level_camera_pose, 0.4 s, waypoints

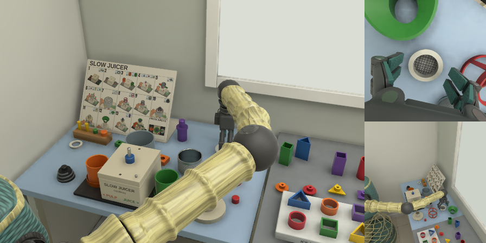R 162 880 1248, 0 100 0, -16 0 -99, 100. Base. Camera 926, -1 53 85, 100 1 0
R540720562500600500484500401100 B500500500

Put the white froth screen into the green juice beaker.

R541726562
